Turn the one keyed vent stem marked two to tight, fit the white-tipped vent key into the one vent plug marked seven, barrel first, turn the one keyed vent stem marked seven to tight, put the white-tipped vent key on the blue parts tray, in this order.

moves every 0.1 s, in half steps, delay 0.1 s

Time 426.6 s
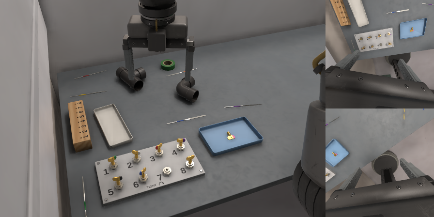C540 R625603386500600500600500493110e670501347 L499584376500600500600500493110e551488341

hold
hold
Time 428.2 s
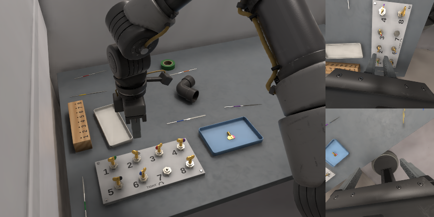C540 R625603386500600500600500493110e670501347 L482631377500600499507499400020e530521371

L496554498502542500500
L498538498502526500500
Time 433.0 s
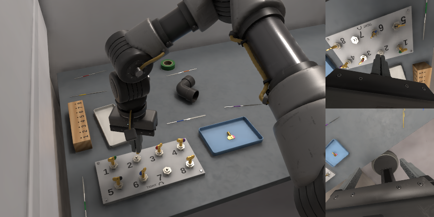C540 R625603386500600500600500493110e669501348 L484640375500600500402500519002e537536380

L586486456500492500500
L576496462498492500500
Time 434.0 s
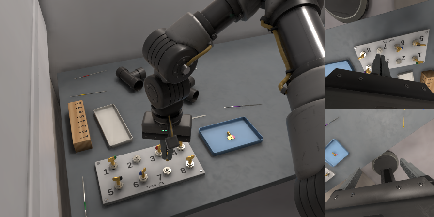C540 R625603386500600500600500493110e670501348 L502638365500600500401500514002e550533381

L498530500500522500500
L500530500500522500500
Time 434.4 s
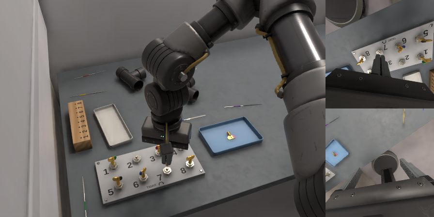C540 R625603386500600500600500493110e670501348 L502644366500600500404500528002e549538383

L500508500502506500500
L500504500
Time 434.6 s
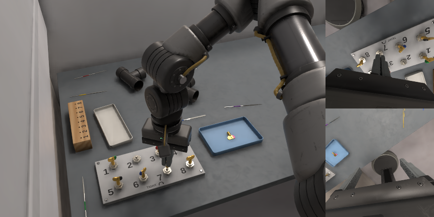C540 R625603386500600500600500493110e670501348 L502645366500600500405500530002e548539383

hold
hold
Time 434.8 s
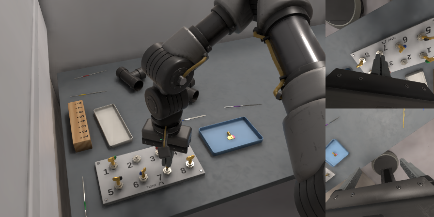C540 R625603386500600500600500493110e670501348 L502645366500600501405500531002e548539383

hold
L500506498
L500510498
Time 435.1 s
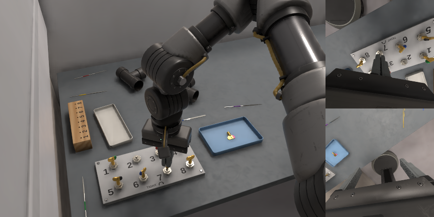C540 R625603386500600500600500493110e670501348 L502646366500600501405500531002e548539383

L500510500
L500506500500502500500
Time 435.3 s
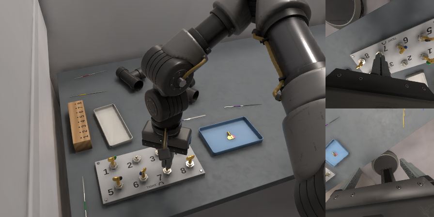C540 R625603386500600500600500493110e670501348 L502647366500600500405500530002e547540384

L500504500500508500500
L500502500500516500500
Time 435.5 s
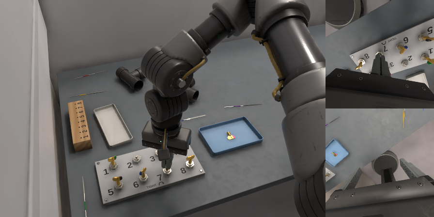C540 R625603386500600500600500493110e670501348 L502647366500600500405500532002e547541384

L500500500500520500500e498496498
L500500500500522500500
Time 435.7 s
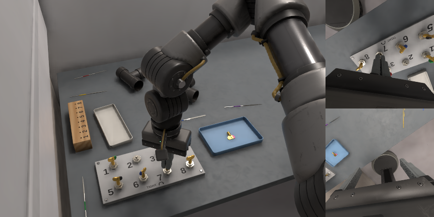C540 R625603386500600500600500493110e670501348 L502647366500600500408500539002e547541384

L500500500500522500500
L500500500500522500500
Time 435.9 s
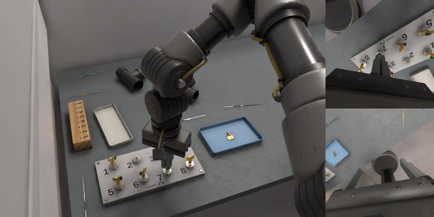C540 R625603386500600500600500493110e670501347 L502647366500600500411500546002e547541384

L500500500500522500500
L500502500500520500500
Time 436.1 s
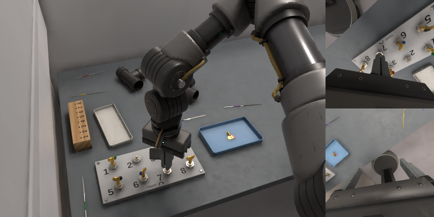C540 R625603386500600500600500493110e670501347 L502647366500600500415500552002e547541384

L500504500500510500500
L500506500500500500500
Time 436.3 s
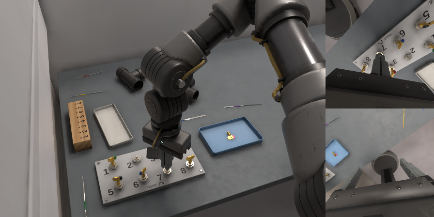C540 R625603386500600500600500493110e670501347 L502647366500600500417500556002e547541384

hold
hold
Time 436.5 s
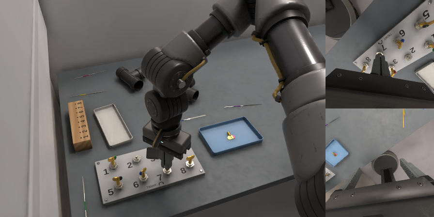C540 R625603386500600500600500493110e670501347 L502648366500600500417500555002e547541384

hold
L500504500500516500500
L500502500500538500500
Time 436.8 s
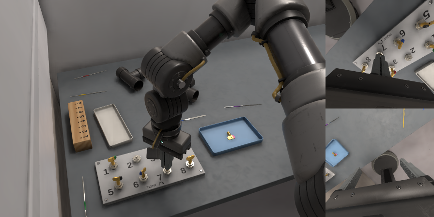C540 R625603386500600500600500493110e670501347 L502648366500600500417500556002e547541384

L500502502500566500500
L500502502500586500500e500504502
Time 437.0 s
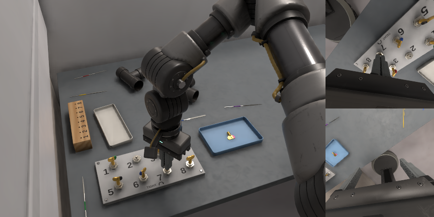C540 R625603386500600500600500493110e670501347 L502648366500600500427500568002e548542384

L500502502500600500500
L500502502500606500500
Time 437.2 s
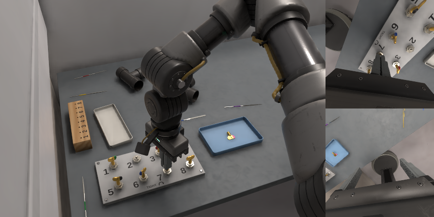C540 R625603386500600500600500493110e670501348 L502648366500600500452500588002e548542384

L500502502498608500500
L502502502498604500500e502506500
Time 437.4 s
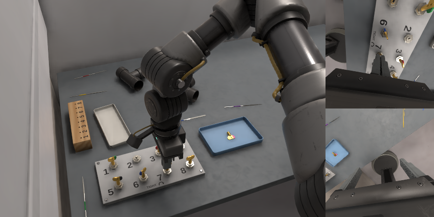C540 R625603386500600500600500493110e669501348 L502648366500600501487499599002e548543385

L502502502500592500500
L502502500500576498500
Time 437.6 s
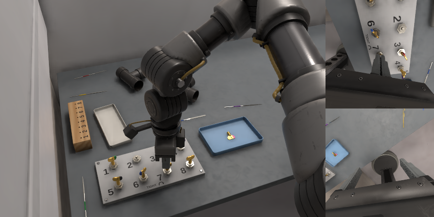C540 R625603386500600500600500493110e669501348 L502647366500600500522500598002e549543385

L502502500500554498500
L502502500500538500500
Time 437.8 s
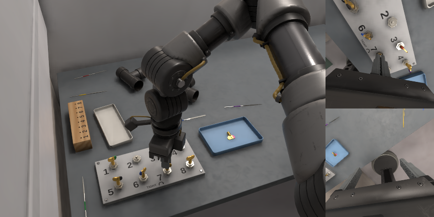C540 R625603386500600500600500493110e670501347 L502648366500600500544500590002e549544385

L502502500500528500500
L502502500500520500500
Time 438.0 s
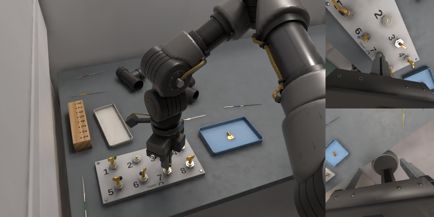C540 R625603386500600500600500493110e670501347 L502647366500600500552500585004e549544385

L502502500500512500500
hold
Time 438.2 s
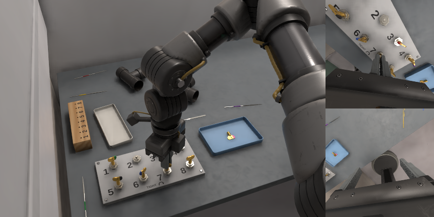C540 R625603386500600500600500493110e670501347 L502647367500600500556500583004e549544385

hold
L500502500500474500500
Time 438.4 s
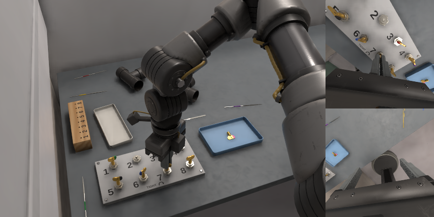C540 R625603386500600500600500493110e670501347 L502647367500600500556500583004e549544385

L500500498500450500500
L500496498500456500500
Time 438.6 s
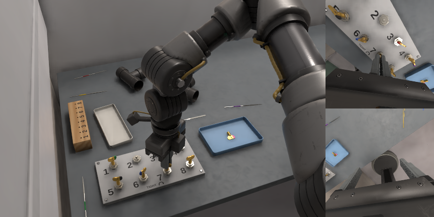C540 R625603386500600500600500493110e670501347 L502648366500600500546500589002e549544385

L502492500
L502482500e498478492
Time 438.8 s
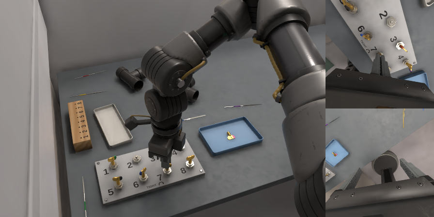C540 R625603386500600500600500493110e670501347 L502647366500600500534500594002e549543385

L502472500e500470490
L504458500
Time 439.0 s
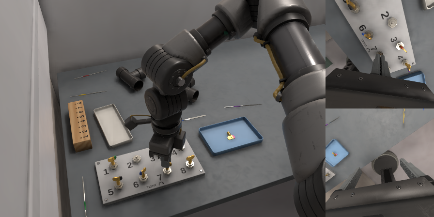C540 R625603386500600500600500493110e670501348 L502645367500600500534500594002e549540384

L508448506
L527440523
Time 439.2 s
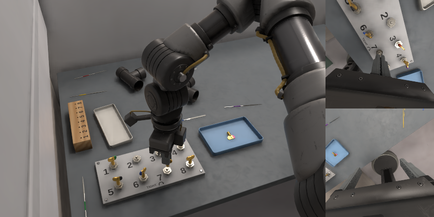C540 R625603386500600500600500493110e669501348 L502641367500600500534500594002e551536382

L548438540
L571452556
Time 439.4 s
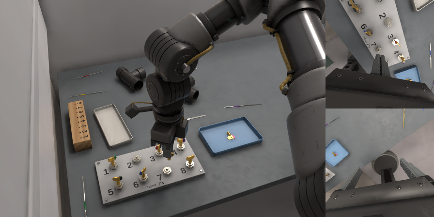C540 R625603386500600500600500493110e669501348 L505635369500600500534500594002e558532381

L587472568
L594494575
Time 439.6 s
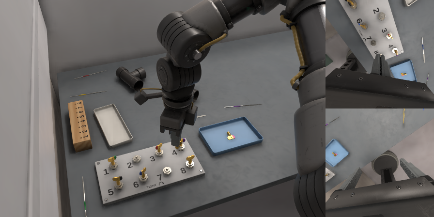C540 R625603386500600500600500493110e669501348 L513630375500600500534500594002e569530379

L592508577500500498500e585510484
L592524575e573520488
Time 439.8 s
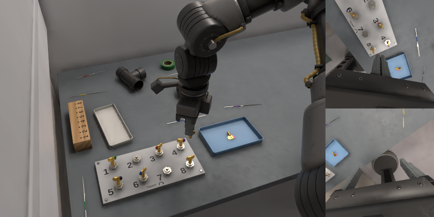C540 R625603386500600500600500493110e669501348 L522630383499600500534501594002e578531377

L587536570e562528493
L569550555e546540502
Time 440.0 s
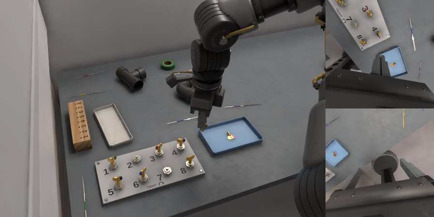C540 R625603386500600500600500493110e670501347 L531633390500600499534501594002e584534376

L548558538e528544507
L525554521e509538510
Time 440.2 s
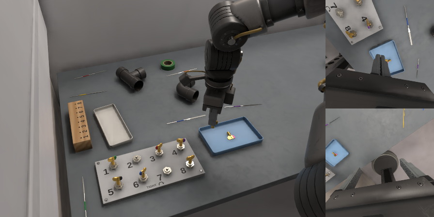C540 R625603386500600500600500493110e670501347 L538638395500600499534501594002e587539377

L510538508
L502518502
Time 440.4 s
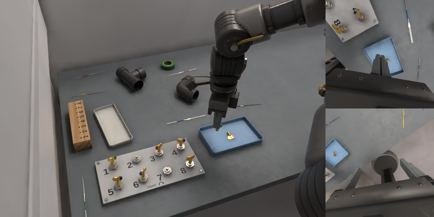C540 R625603386500600500600500493110e670501347 L540643397500600500534500594002e588541378

L500506500
hold
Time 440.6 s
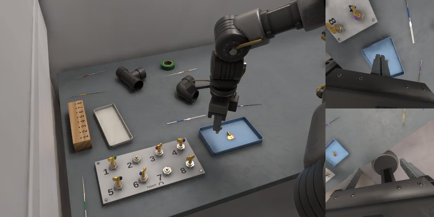C540 R625603386500600500600500493110e670501347 L540645397500600500534500594002e588542378

hold
hold
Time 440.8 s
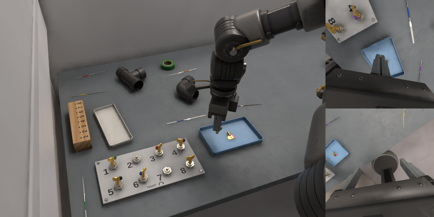C540 R625603386500600500600500493110e670501347 L540645397500600500534500594002e588542378

L500508500
L500518500
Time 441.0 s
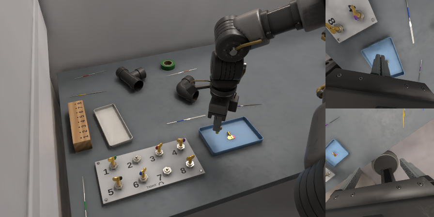C540 R625603386500600500600500493110e670501347 L540645397500600500534500594002e588542378

L500528498
L500532500
